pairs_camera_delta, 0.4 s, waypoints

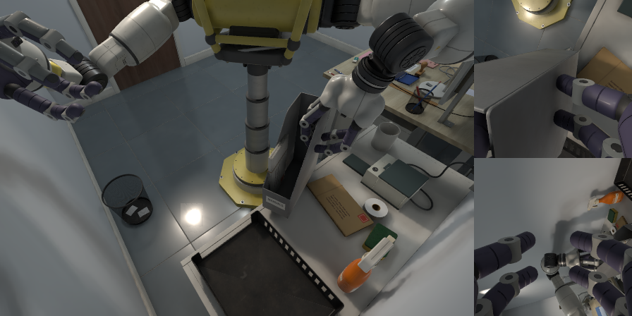R -301 -136 452, 94 31 -13, -3 46 88, 50, tips 29 -38 234, 29 38 235, -29 38 235, -29 -37 235. L 254 -58 781, -21 51 83, 84 53 -11, 0, tips 30 16 230, 29 -10 229, -29 -12 230, -29 13 229. Camera 796, -6 -65 -76

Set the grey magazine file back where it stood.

R: position x=+0 y=+0 z=+0 rotation rx=+0.0 ry=+0.0 rz=+0.0 grip=-1 thumb thumb_x=+0 thumb_y=-1 thumb_z=+0 index index_x=+0 index_y=+0 index_z=+0 middle middle_x=+0 middle_y=+0 middle_z=+0 ring ring_x=+0 ring_y=+0 ring_z=+0 | L: position x=+3 y=+6 z=-7 rotation rx=-0.4 ry=-8.3 rz=-7.1 grip=-1 thumb thumb_x=+0 thumb_y=-5 thumb_z=-2 index index_x=+0 index_y=+7 index_z=-3 middle middle_x=+0 middle_y=+11 middle_z=-5 ring ring_x=+0 ring_y=-12 ring_z=-5
